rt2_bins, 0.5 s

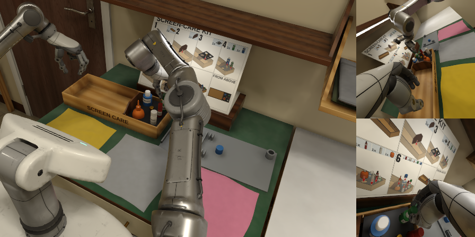R 743 78 118, 1 -1 -100, 70 -71 1, 14, tips 16 35 134, 26 67 135, 6 63 135, -11 46 61. L 621 411 190, -1 0 -100, -50 86 0, 35, tips 14 -25 134, 25 -76 135, 7 -76 135, -11 -43 71. Base. Camera -114 -281 800, 72 24 -65, 39 -92 9

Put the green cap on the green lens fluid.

0 127 128 122 126 127 128 255 128 128 128 128 128 128 128 128 128 128 128 128 128 128 128 128 128 128 169 128 128 128 128 128 128 128 128 128 128 128 128 128 128 128
